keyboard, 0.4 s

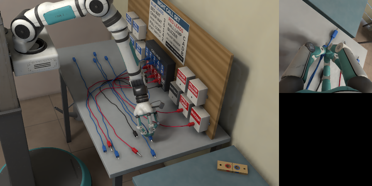R 101 1152 1217, 24 76 -61, -97 20 -13, 4, tips 0 -8 141, 8 -2 141, 4 7 142, -4 13 143, -11 -11 144. Base. Camera 1201, 3 60 80, 100 -5 0

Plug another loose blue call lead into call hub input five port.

> a2 r20 w4 z15
